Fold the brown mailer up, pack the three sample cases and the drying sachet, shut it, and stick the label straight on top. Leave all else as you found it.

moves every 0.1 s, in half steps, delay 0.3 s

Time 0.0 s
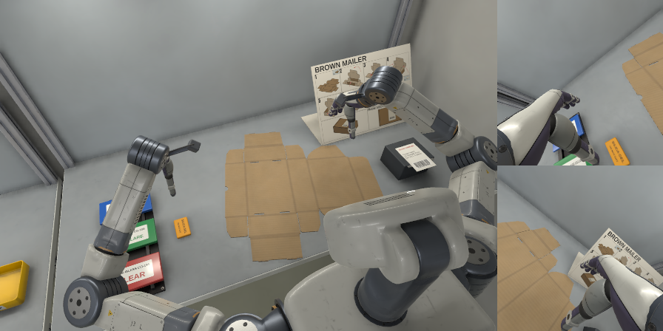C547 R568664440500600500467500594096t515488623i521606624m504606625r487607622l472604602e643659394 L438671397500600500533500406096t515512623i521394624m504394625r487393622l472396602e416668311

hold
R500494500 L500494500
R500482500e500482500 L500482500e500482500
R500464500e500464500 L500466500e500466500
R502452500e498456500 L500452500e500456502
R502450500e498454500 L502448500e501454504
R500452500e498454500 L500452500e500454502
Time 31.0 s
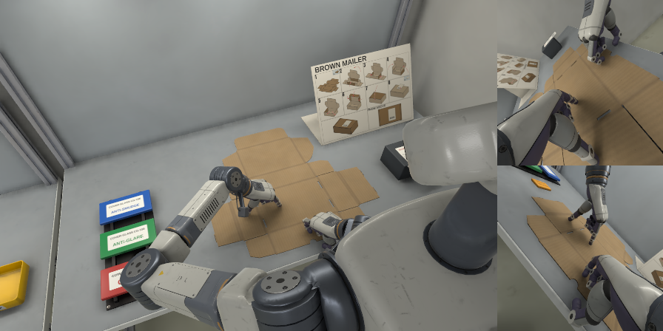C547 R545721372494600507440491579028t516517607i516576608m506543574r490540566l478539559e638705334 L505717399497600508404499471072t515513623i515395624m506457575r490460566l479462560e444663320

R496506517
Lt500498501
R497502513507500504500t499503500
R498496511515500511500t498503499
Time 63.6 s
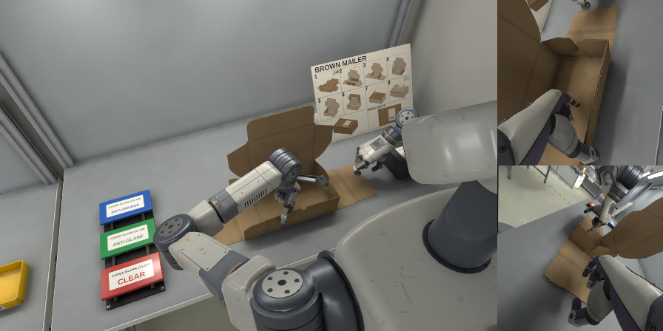C547 R594712430492600497406491467028t516517607i516577607m506544574r490540566l479539560e670662380 L524710390483589459466455417062t518508623i515404626m506457575r490460566l479462560e457662340

R497548503 Li501499499
R495536503 Lt500499500
R487520499 Li501498500
R483510496 L491524490i501499500
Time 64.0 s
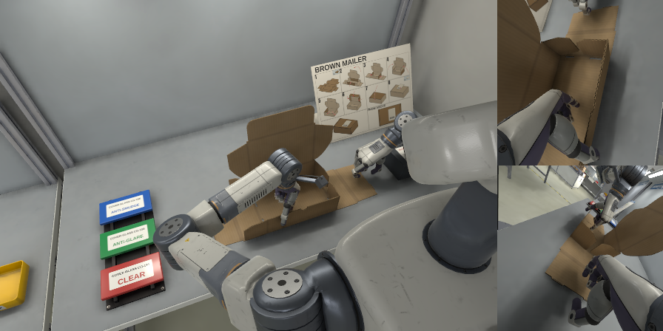C547 R594717430492600497406491466028t516517607i516577607m506544574r490540566l479539560e669664380 L524710390483589459466455417062t518508623i515404626m506457575r490460566l479462560e457662340

R478508493 Lt500501500i501501501
R476508493 Lt500501500i501500500
R476508493
R478508493 Lt499499500
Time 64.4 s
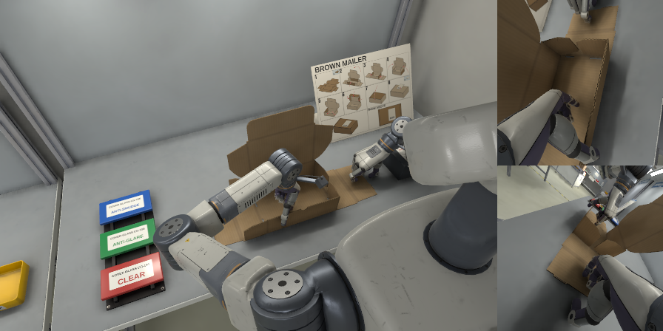C547 R593721430492600497406492467029t516517607i516577607m506544574r490540566l479539560e667666380 L524710390483589459466455417062t519507623i515403626m506457575r490460566l479462560e457662340

R485508495 Lt499499500
R491506498t500502499 Li501500500
R491496498496500509500
R491482498493500516500 Li502500500
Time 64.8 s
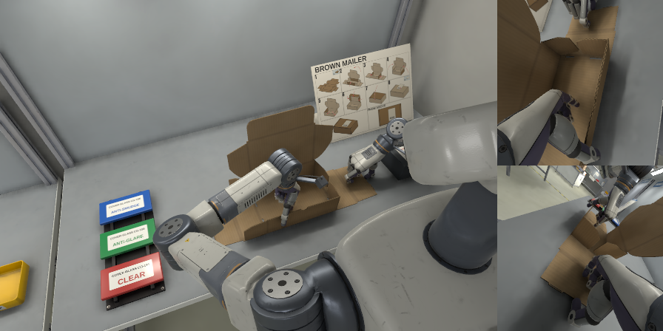C547 R589721428492600498406492467029t516516607i516577607m506544574r490540566l479539560e666667381 L523710390483589459466455417063t520508623i515403626m506457575r490460566l479462560e457662340

R487462497492500518500t500503499
R482446494493500516500e509488502 Li502500500
R473432490495500512500t500504498
R464424488496500507500t500504498
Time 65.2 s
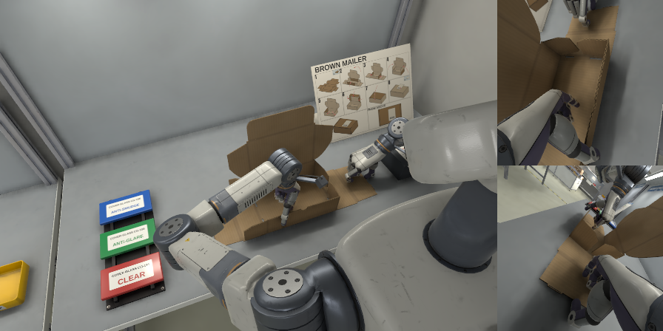C547 R588719428487599496407486467030t516516607i516577607m506544574r490540566l479539560e667667380 L524711390483589459466455417062t519508623i515404626m506457575r490460566l479462560e457662340

R451420485 Li501501501
R440422479499500502500 Lt499500500i501502501
R429428476499500504500
R424438475496500509500 Li501502501
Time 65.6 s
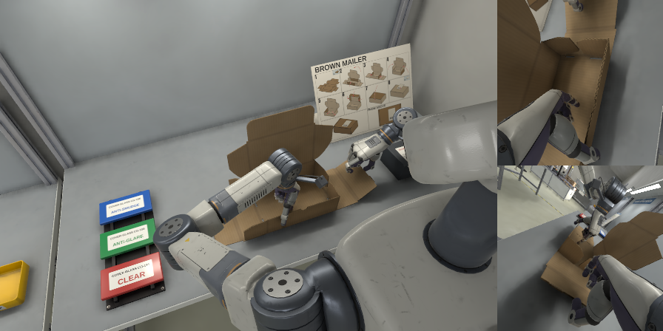C547 R584705427478597492408477468028t516518606i516577607m506544574r490540566l479539560e668664381 L523711390483589459466455417063t519508623i516404625m506457575r490460566l479462560e457662340

R417452472494500518500
R417468472491500525500t500499500e465522510
R425484477489500525500e467528502 Lt498499500
R444498482491500523500e474530494 Li501501500
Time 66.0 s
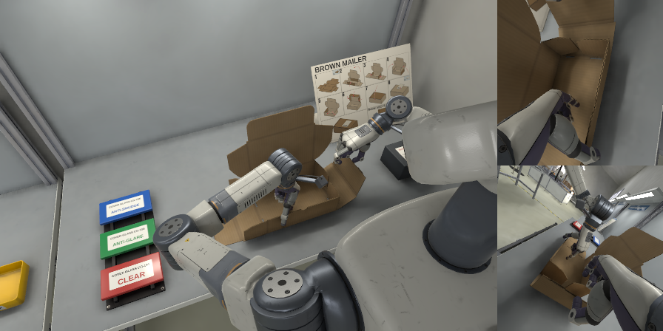C547 R570689421475596491409473468026t516519606i516577607m506544574r490540566l479539560e663663385 L523710390483589459466455417063t520508623i516404626m506457575r490460566l479462560e457662340

R496506501495500514500t500499500e501514487
R551510523499500502500t500498500 Li501500500
R584514534501500496500 Li501500500
R595516537503500493500t500498500 Lt498500500i501499500
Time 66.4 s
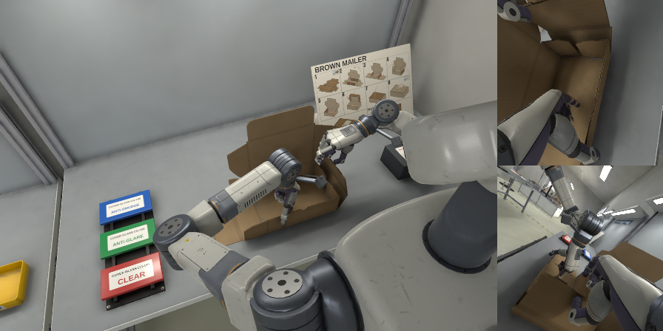C547 R554684416459590485415456470027t516519606i516577607m506544574r490540566l479539560e656669386 L523710390483589459466455417062t519508623i516404626m506457575r490460566l479462560e457662340

R596516539503500493500t500499500
R598518539503500493500
R595520537502500491500e537472489
R593520536502498489500 Lt498499500i500499499
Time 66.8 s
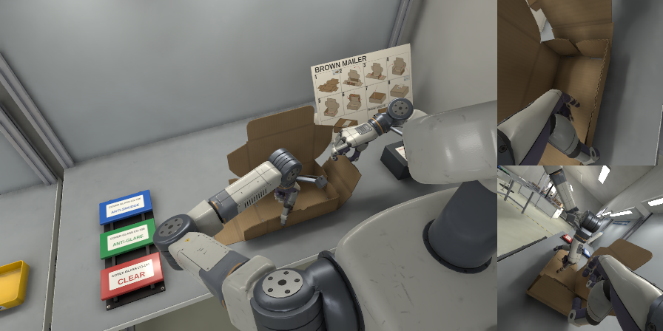C547 R569687421459590486415457470028t516517606i516577607m506544574r490540566l479539560e664666382 L523710390483589459466455417062t519508623i516404626m506457575r490460566l479462560e457662340

R582518534502498489500 Li500498499
R569516529502500491500
R539510517
Li501499500
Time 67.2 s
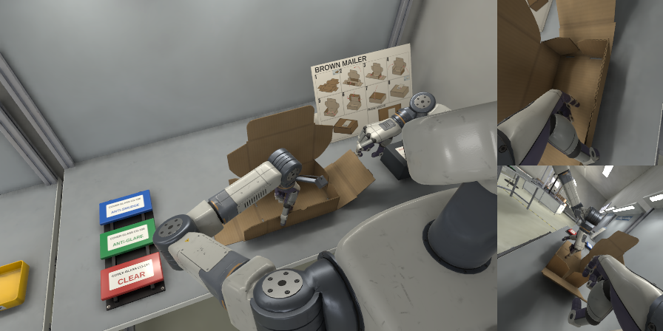C547 R591690429464593487413462469028t516517607i516577607m506544574r490540566l479539560e672661379 L523710390483589459466455417063t518508623i516404626m506457575r490460566l479462560e457662340

Li501500501
Li501501501
Li501501501
Li501501500
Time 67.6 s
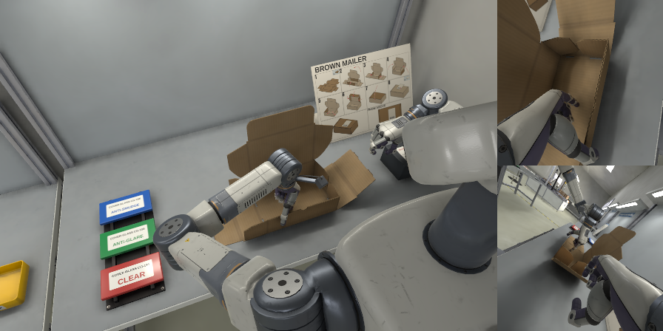C547 R601692432467594488411465469028t516517607i516577607m506544574r490540566l479539560e674659378 L523710390483589459466455417062t518507623i515403625m506457575r490460566l479462560e457662340

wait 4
Li501502501
hold
hold
Li501501500
hold
hold
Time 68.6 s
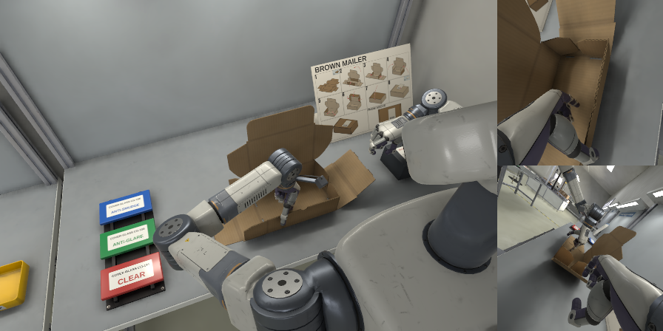C547 R601692432468594488411466469028t516517607i516577607m506544574r490540566l479539560e674659379 L523710390483589459466455417062t518507623i515404626m506457575r490460566l479462560e457662340

hold
hold
Li501502501
hold
hold
hold
Li501501500
hold
Li501500500
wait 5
Li501501500
hold
hold
Li501502501
Li501503501
hold
Rt500499502i500501503m500499501 Li501502501
Rt502494510i501509512m499502515
Rt502485516i502520517m499519539
Rt499476514i505524512m500543547
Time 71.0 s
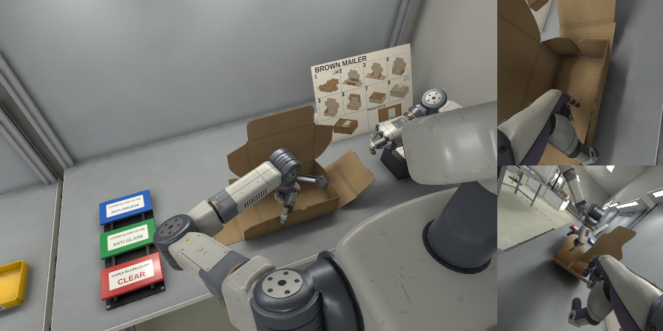C547 R601692432468594488411466469028t516517607i516577608m506544574r490540566l479539560e674659379 L523710390483589459466455417062t518507623i515404626m506457575r490460566l479462560e457662340

Rt498479507i506517504m501553533 Li501501500
Rt500487501i504505501m501544512 Li501500500
Rt499494499i503503500m501525501 Li501499499
hold
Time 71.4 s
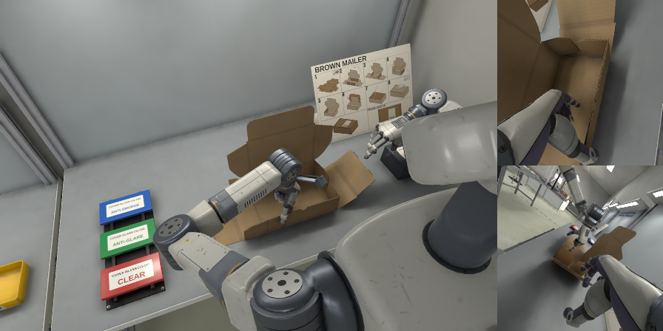C547 R601692432468594488411466469074t517497624i519601625m505571620r490540566l479539560e674659379 L523710390483589459466455417062t518507623i515404626m506457575r490460566l479462560e457662340

Li501498500
Lt499500500i501499500
R503504503500500498500t500505501i500495501m500494500
R523520511502500491500t500512501i500488501m500488500
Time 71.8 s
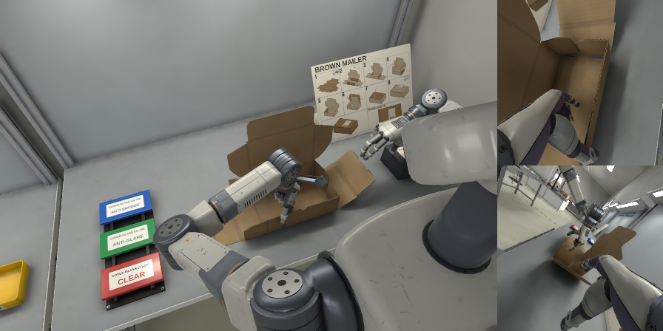C547 R601692432468594488411466469096t515488623i523606624m506606625r490540566l479539560e674659379 L523711390483589459466455417062t518507623i516404625m506457575r490460566l479462560e457662340

R541538517505500486500t500515501i500487501m500488500 Li501500500
R534558515504500489500t500513500i501489500m500488500 Li501501501
R514570507t499512500i501489500m500488500
R483568496497500507500t500505500i500489500m500488500
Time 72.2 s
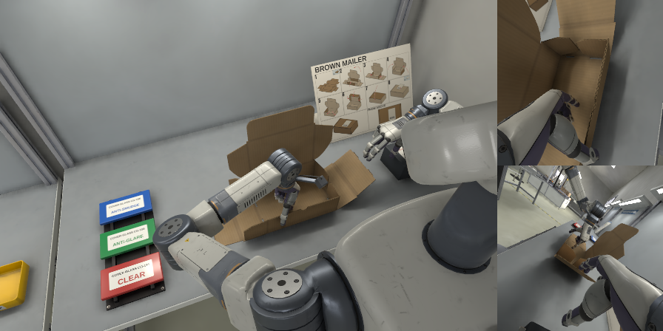C547 R604695433472595490410470468086t516496624i523596626m506597625r490540566l479539560e675659378 L523710390483589459466455417063t518508623i516403626m506457575r490460566l479462560e457662340

R457568485491500521500t499503500i500489500m500489500
R441536485489502531500t501513499i499499500m500498500r500500499l500500499e478538493
R436504480489500531500t502528494i499493499m500493498r500500497l501500497
R432488475488500529500t500499500i500498500m500498500r500500501l501500500 Lt500499501i501498500
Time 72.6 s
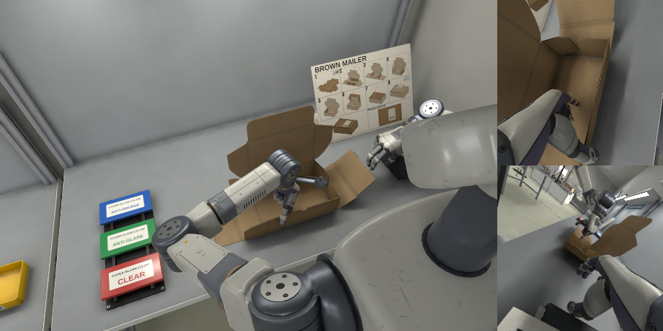C547 R604707433472595490410470468055t515513625i524583626m506583625r490540566l479539560e673662378 L523710389483590459466456417063t518508623i516402626m506457575r490460566l479462560e457662340

R429484476488500529500r500500501l500500501 Li501498500
R423480477489500531500 Li501499499
R416478475489500531500 Li500497499
R409478470491500525500e468532495 Lt499498500i500496498
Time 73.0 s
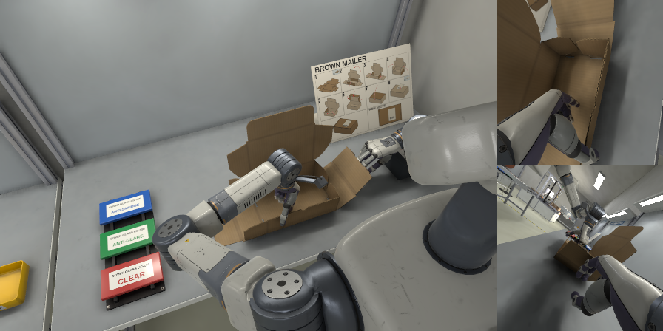C547 R590707428451585483420448472035t516527623i523577625m506577625r490540565l479539559e668670376 L523710390483589459466455417064t518509623i516403626m506457575r490460566l479462560e457662340

R408478468493500516500 Li500495499
R418482474500500498500
R427486478506500482500m500501500
R447492486511500475500i500504500
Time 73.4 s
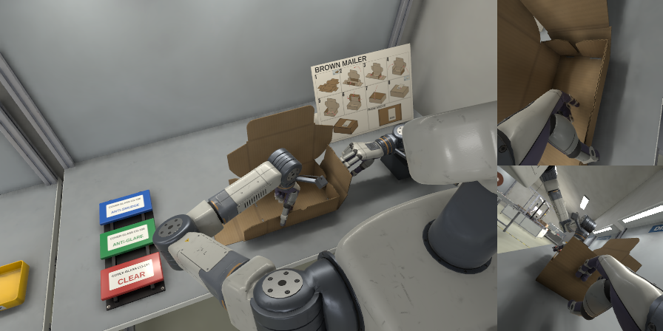C547 R573703422435573478431432476046t515516624i524578626m506577625r490540566l478539560e661678374 L523710390483589459466455417064t518509623i515403626m506457575r490460566l479462560e457662340

R465502490510500471500i501508501
R476506493511502469500i501507500 Li501494498
R481506496511502469500i500503500 Li501494498
R483508498509500469500i500499500m500502501
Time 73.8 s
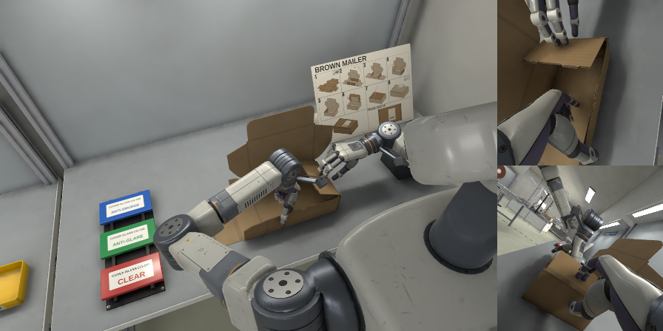C547 R558699417444580480424441473045t515516624i523575625m506577625r490540566l478539560e658678378 L523710390483589458466455417063t517508623i515403626m506457575r490460566l479462560e457662340

R485510497509500469500e489472531 Li501494498
R485514499511500469500i500498500e488472529 Lt500499500
R490516500511500469500m500502502 Li501496499
R492516500510500471500
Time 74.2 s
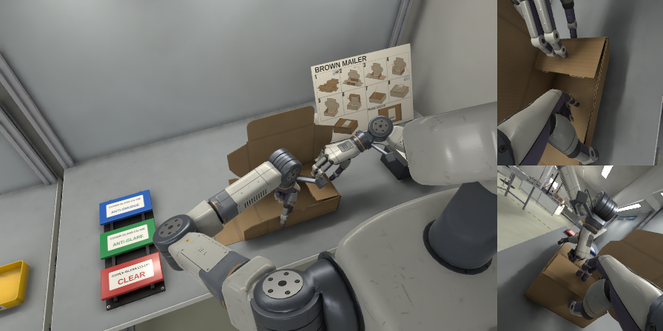C547 R555700416464592487413461470047t515516624i524579625m506577624r490540566l478539560e657672383 L523710390483589458466455417063t517508623i515403625m506457575r490460566l479462560e457662340

R492518502510500471500 Li501497500
R494520501511500469500 Lt501500500i501498500
R494518501511500469500 Li501499500
R495514503509500469500 Li501500500
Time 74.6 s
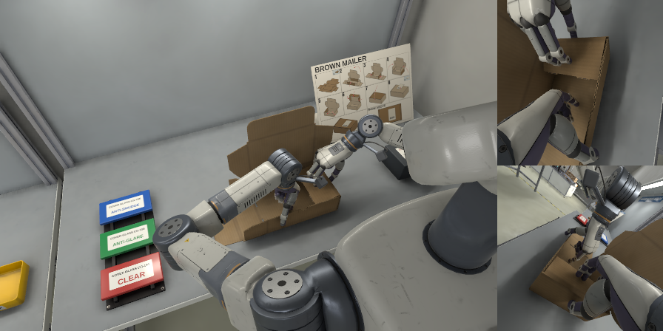C547 R554702415482598494407481468047t515516624i524578625m506579626r490540566l478539560e654667389 L523710390483589458466455417063t518507623i515402625m506457575r490460566l479462560e457662340

R497510503510500471500m501499500 Li501500501
R497510503510500471500m501499499 Lt499500500i501501501
R496512501510500471500 Li501502501
R497524503509500475500m500499499
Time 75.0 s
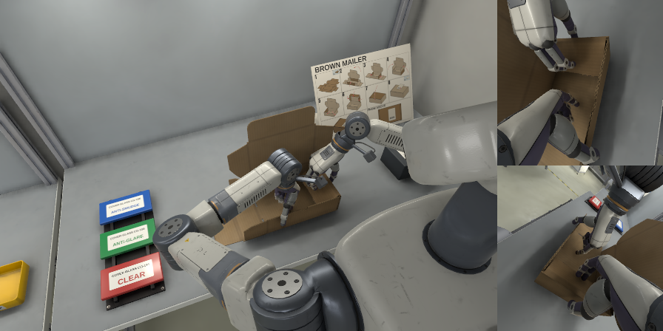C547 R554705416508600503406508467048t515516624i524578625m506579626r490540566l478539560e647664394 L523710390483589458466455417063t519508623i516403625m506457575r490460566l479462560e457662340

R499534502506500482500
R500526502504500489500m499499500
hold
hold
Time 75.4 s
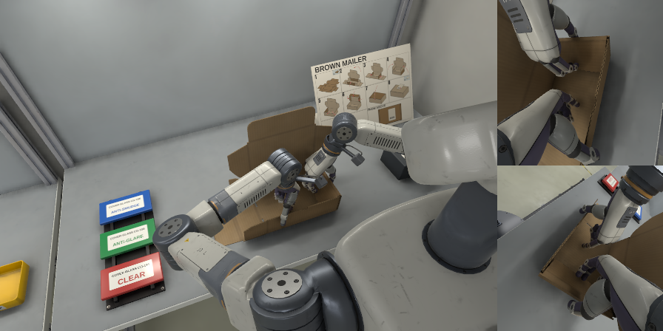C547 R554709416527596509409528469047t515516624i524578625m507578625r490540566l478539560e640662398 L523710390483589459466455417063t519508623i516404626m506457575r490460566l479462560e457662340

Li500501500
Rm500498500
hold
hold
Rm500498500 Li501502501
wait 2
Rt500501500i500499500
R501504504t500505500i500495500m500499500
R503506505m500499500 Lt499499500
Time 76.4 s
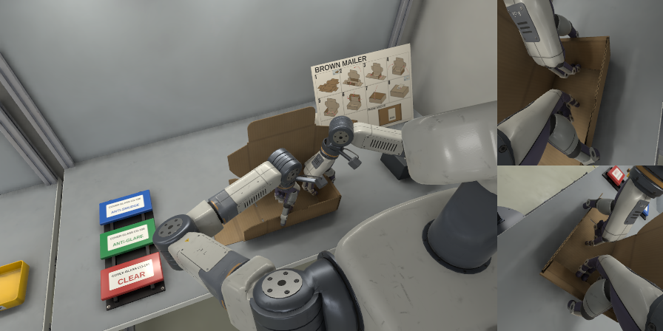C547 R555711416529595510410531469047t515516624i524578625m506578625r490540566l478539560e638662398 L523710390483589459466455417063t519508623i516404626m506457575r490460566l479462560e457662340

R505508505t500505500i500501500m500501500 Li500501500
R505506505t500504500m500501500
R505506505t500504500 Li501500500
R503506503t500504500 Li501500500
R503506503t500504500
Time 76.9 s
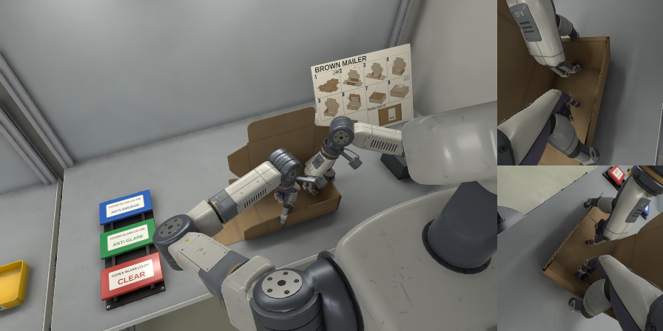C547 R555711416530595510410531469041t515520624i524576625m506578625r490540566l478539560e639663398 L523710390483589459466455417062t518508623i516404626m506457575r490460566l479462560e457662340

R505508505t500504500
Rt500504500
Rt500504500 Li500501500
Rt500504500
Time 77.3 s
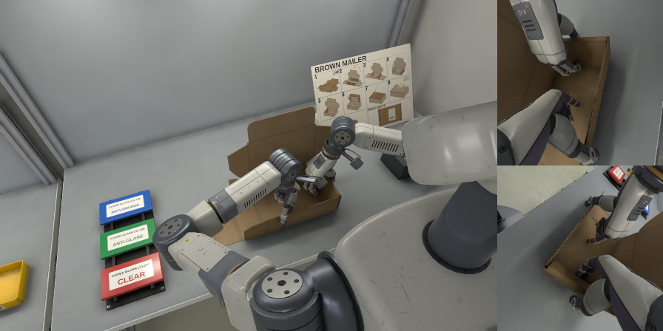C547 R556712416529595510410531469038t515525624i524578625m506579625r490540566l478539560e640663398 L523710390483589459466455417063t518508623i516403626m506457575r490460566l479462560e457662340

Rt500504500
Rt500501500 Li500502501
Rt501513495i499492499m500492498r500500499l501500499 Li500503501
Rt503528488i498484497m499485496r500500497l501500497
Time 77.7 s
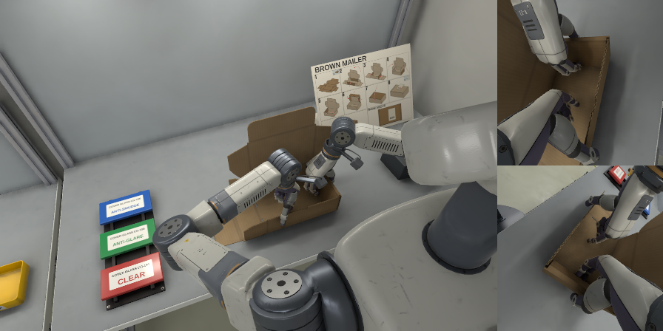C547 R556712416530595511410531469033t515530625i524578625m506579625r490541565l478539560e640663398 L523710390483589459466455417063t518508623i516403626m506457575r490460566l479462560e457662340

Rt505537480i498478495m499480493r500500497 Li500502500
Ri499483496m499484495r500500497l501500497
Rt505536481i499484496m500485495r500500498l501500497
Ri499489497m500490497r500501498 Li501502501
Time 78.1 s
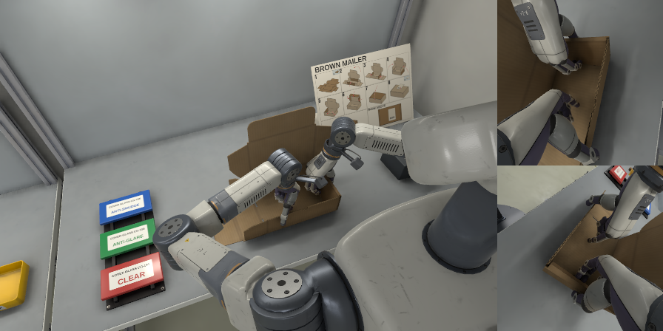C547 R557712417530595511411532469022t516535623i523572624m506573624r490542564l479539558e640663398 L523710390483589459466455417062t518508623i515404626m506457575r490460566l479462560e457662340

Rt504535481m500494498r500501498l500500498 Li501503501
Ri499494498l500500498
Rm500497499l500500498
Rl500501498 Li501502501
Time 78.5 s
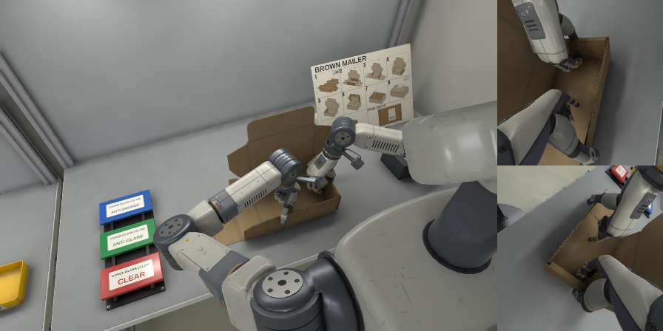C547 R558712417531594511411533468008t516539622i523562623m506562621r490545562l480539555e640662398 L524710390483589459466455417062t518508623i515404626m506457575r490460566l479462560e457662340

Rl500501498
hold
Rt504532482r500499499l500501499 Li501501500
Li501500500
Rl500501499
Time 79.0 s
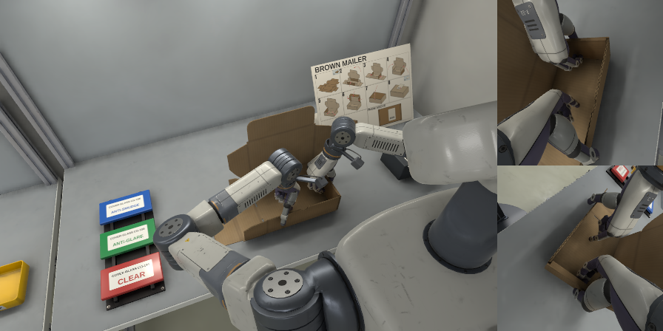C547 R558712417531594511411533468007t515540622i523562623m506562621r490547561l479541552e640662398 L523710390483589459466455417062t518508623i515404626m506457575r490460566l479462560e457662340

R492492500498502509500t502517492i500498499m500499499r500499500 Li501499500
R492474500495502514500t500499500i500501500m500501500r500499500l500499500
R492468502492502520500t500498500i500502500m500502500r500500499 Li501498499
R497472503490502529500 Li501497499
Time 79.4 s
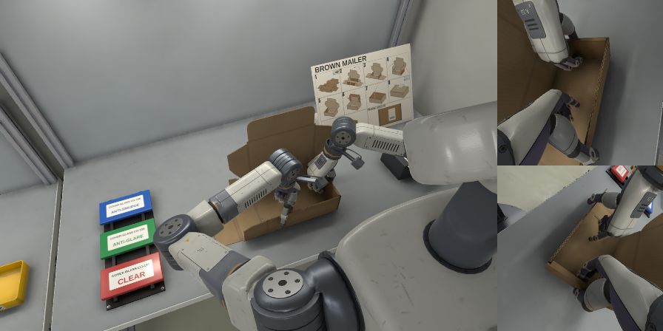C547 R558712417531594511411533468006t515540622i522561623m506561621r489547562l479542551e640662398 L523710390483589459466455417062t518508623i515404626m506457575r490460566l479462560e457662340

R500490502489500531500t500502499i500499500m500499500 Li501497499
R503498503487500532500i500496500m500496500
R503500503488500529500t501504499 Li501499500
R501500504491500525500t501505499m500498500 Li501499500
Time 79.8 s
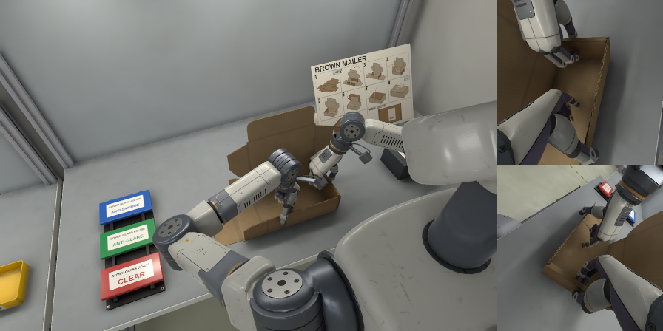C547 R557707417516599506407516467013t515535623i522563623m506563621r489547561l479541551e645662396 L523710390483589459466455417063t518508623i516403626m506457575r490460566l479462560e457662340

R501500504495500515500t501505498 Li501500500
R499500502497500507500t501506498 Lt499500500
Rt500506498 Li501501501
Rt500506498 Li501502501
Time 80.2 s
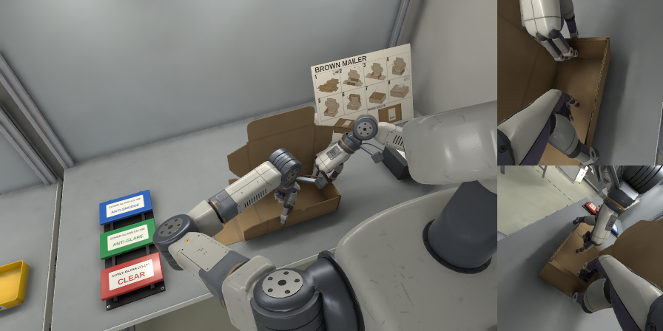C547 R557707417495600499406495467008t515535623i522559623m506559621r489547561l479541551e652666391 L523710390483589459466455417063t518508623i516404626m506457575r490460566l479462560e457662340

hold
Rt500507498 Li501500500
Rt500497501i501503502m500503504r501493505l500499508
Rt500495502i501503503
Rt500495502i501502502m500501503
Ri500498501m500497501l500500502
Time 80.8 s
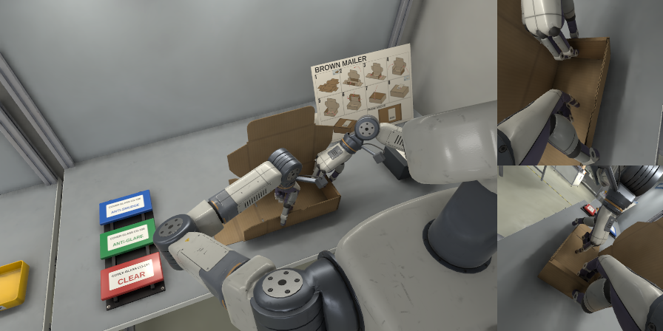C547 R557707417494600498406493467008t515536622i523559623m506559621r489547561l479540552e653666390 L523710390483589459466455417063t518508623i516404626m506457575r490460566l479462560e457662340

Ri500495500m500496500
Rt500499500i500495500m500495500
Ri500494500m500495500
Ri500495500m500495500
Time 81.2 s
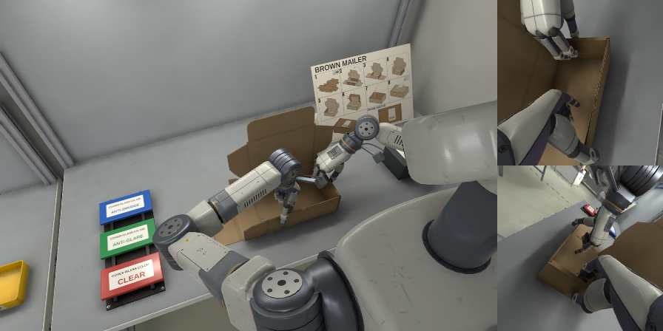C547 R557707417494600498406493467014t515531624i523561626m506560625r490541566l479539559e653666390 L523710390483589459466455417063t518508623i516404626m506457575r490460566l479462560e457662340

Rt500501500i500497500m501500500
Rt501516496i498493497m500494497r500500499l500500499 Li501501500
Rt503531488i497486493m499487492r500500497l500500497
Rt505539479i495480489m498481488l501500497
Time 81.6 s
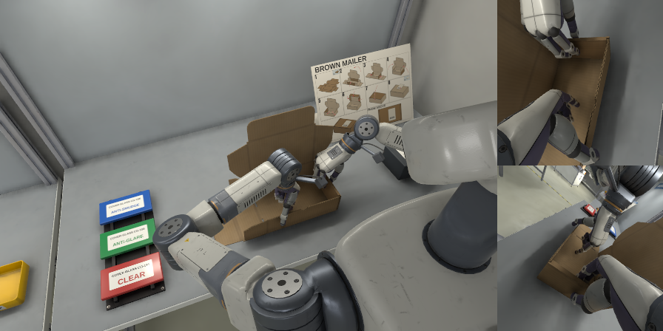C547 R557707417494600498406493467011t515530624i524556626m506556626r490541566l479539559e652666390 L523710390483589459466455417063t518508623i516404626m506457575r490460566l479462560e457662340

Rr500500497 L493524489i501503501
Rt505537480i494479490m498481489r500500497l501501498 Li501504502
Rl501501498
Rr500500497l500500498 Li500503501
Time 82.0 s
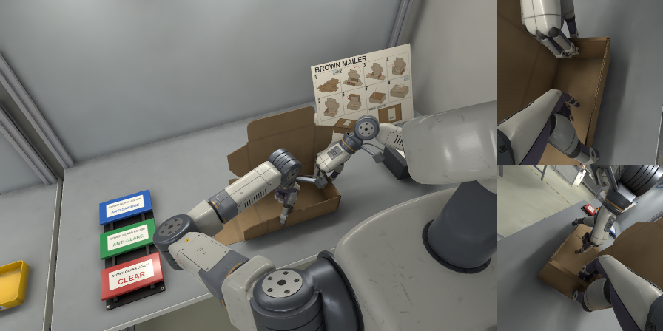C547 R557707417494600498406494467003t516536623i525554625m506554624r490540564l479539557e652666390 L523711390483589459466455417063t518508623i516404626m506457575r490460566l479462560e457662340

Ri494479489r500500497l500500498 Li500501500
Li500500499
Rr500501497l500501498 Li501499499
R499512502 Li501499500
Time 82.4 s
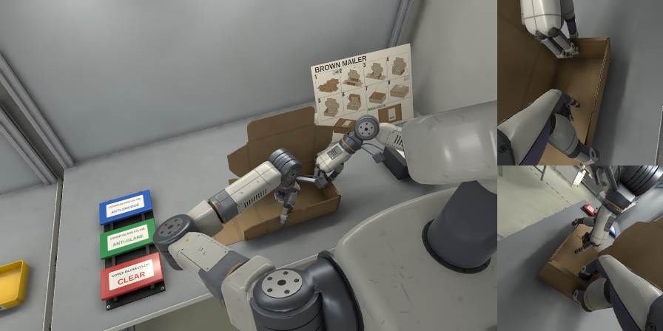C547 R557707417494600498406493467003t516536623i525554625m507554625r490540560l479540554e653666390 L523710390483589459466455417062t518508623i516405627m506457575r490460566l479462560e457662340

R499522502
R500532502r499501499l500501499 Li501501501
R500544502 Li501500500
R500554502e499510494
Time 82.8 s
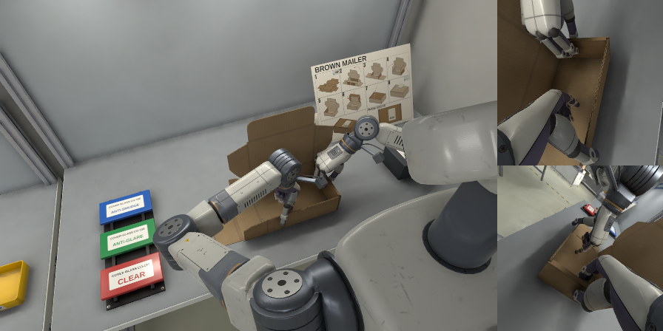C547 R557707417493600498406493467003t515536623i523554625m507554624r491541557l479541552e652666390 L523710390483589459466455417063t518508623i515403626m506457575r490460566l479462560e457662340

R500562502t505538479i496480490r500501499 Lt498501501
R500562502 Lt498503501
hold
R503554503 Lt498501500i502502501
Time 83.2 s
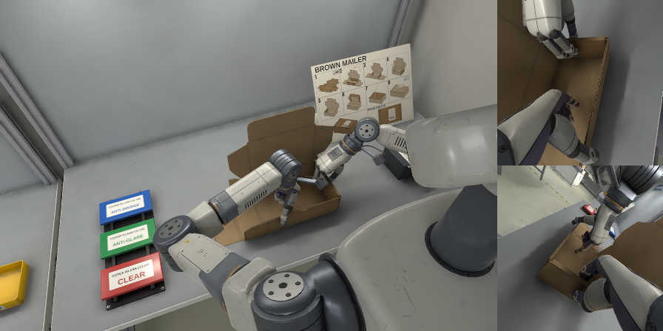C547 R557708417492600499406492467003t515535623i523553625m507553623r490542557l478542551e653666390 L523710389483589459466455417064t518508623i515401625m506457575r490460566l479462560e457662340

Lt499499500
Lt499499500i503503501
Lt499499500
Lt499499500
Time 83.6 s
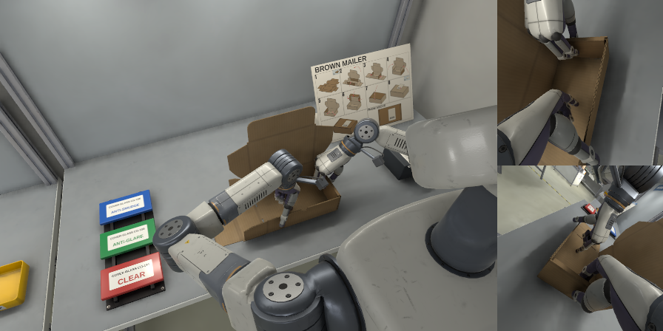C547 R557709417492600500406493467003t515535623i521552624m507552622r490543556l478542551e652667390 L523710389483589459466455417070t515513623i514401625m506457575r490460566l479462560e457662340

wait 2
Li503503501
Lt499499500
Lt499498500
hold
Lt499498500i503504501
Lt499498500
Lt499498500
hold
Rt503525490i499488495m498490496 Li503505501
Rt500504499i500498499m500498499
Rt500498500i500502500m500501500 Li503506502
Rt500497500i499504500m501504500 Lt500499500i503507502
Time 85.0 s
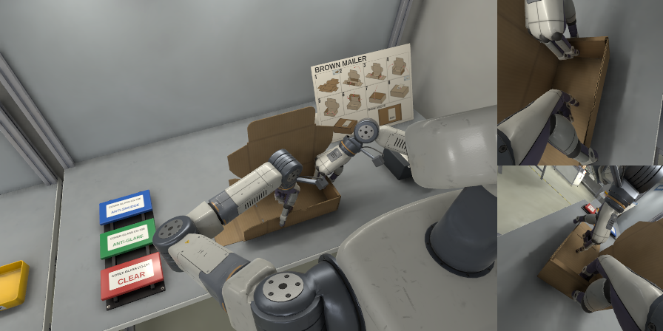C547 R557709417492600500406493467003t515535623i521552624m507552622r490543556l478542551e652667390 L523710389483590459467455417065t515509623i515401625m506457575r490460566l479462560e457662340

Rt500495499i500511501m501510501r500500504l500499501
Rt500491500i501515501m500515502r500499506
Rt500491500r500498512l501498505 Lt499500500
Rt500496501m499508502r500498513l501499504
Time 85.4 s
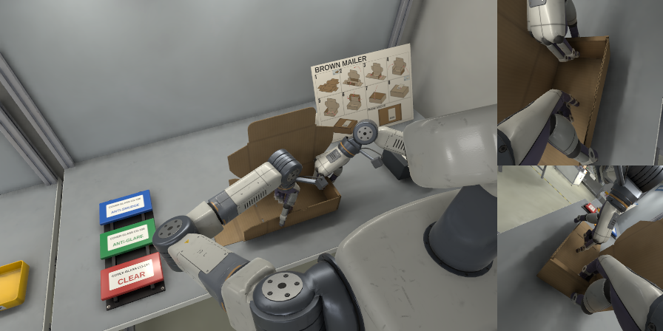C547 R556710417492600501406493466008t515530624i522553624m507553622r490543553l478542551e652667390 L523710389483590459467455417064t515508623i516402626m506457575r490460566l479462560e457662340

Rt500501500i501503500r499498514
Rr499499514l501498503
Rt500502500r499500515l501499503 Li502507501
Rr500502519
